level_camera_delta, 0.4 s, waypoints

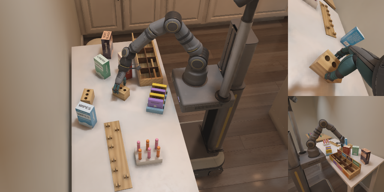R -128 1310 1174, -1 100 0, -56 0 -83, 61, tips 12 2 105, 18 75 105, 3 76 105. Base. Camera 1373, 0 76 65, 100 -1 0

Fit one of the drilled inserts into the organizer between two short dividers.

R500500500500500500489t500502500i500495500m500491500 B500500500
